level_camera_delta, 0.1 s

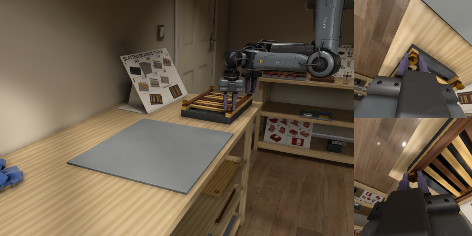R 382 391 1581, 0 100 0, -93 0 -38, 24. L 228 391 1289, 0 100 0, -100 0 6, 25. Base. Camera 469, 0 32 95, 100 0 0

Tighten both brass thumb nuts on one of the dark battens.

R500500501500553500476 L500500500500553499475 B500500500
